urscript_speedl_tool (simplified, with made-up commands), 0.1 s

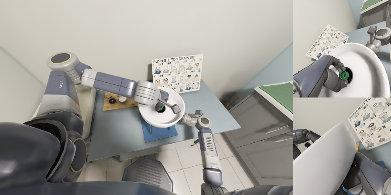R 80 521 286, -97 14 -20, -21 0 98, 13, tips 15 28 124, 15 67 125, 7 46 63, -10 43 56, -22 42 51. L 74 439 285, 0 100 0, -58 0 -82, 25, tips 14 -26 124, 24 -66 125, 6 -66 125, -10 -43 56, -22 -42 51. Base. Head 13 52. Camera 659, 0 79 62, 100 0 0

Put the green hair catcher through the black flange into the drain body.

right: speedl(in_tool([0.000, 0.000, 0.000, 0.00, 0.00, 0.00]), a=5)
right: rq_move(254)
right: set_thumb([0.000, 0.000, 0.000])
right: set_index([0.000, 0.000, 0.000])
right: set_middle([0.000, 0.000, 0.000])
right: set_ring([0.000, 0.000, 0.000])
right: set_little([0.000, 0.000, 0.000])
left: speedl(in_tool([0.000, 0.000, 0.000, 0.00, 0.00, 0.00]), a=5)
left: rq_move(176)
left: set_thumb([0.000, 0.000, 0.000])
left: set_index([0.000, 0.000, 0.000])
left: set_middle([0.000, 0.000, 0.000])
left: set_ring([0.000, 0.000, 0.000])
left: set_little([0.000, 0.000, 0.000])
set_base([0.000, 0.000, 0.00])
set_head([0.00, 0.00])
